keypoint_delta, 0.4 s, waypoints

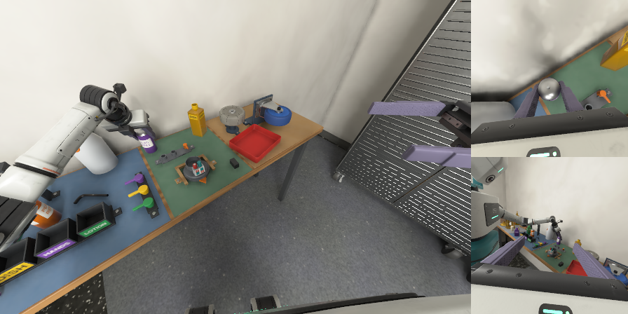R 285 164 237, -98 7 19, 19 0 98, 128. L -377 406 522, -11 85 51, 98 0 21, 51. Camera 481, 0 71 70, 100 0 0

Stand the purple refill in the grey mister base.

R500500500500500500500500500 L511463492496499498516500506
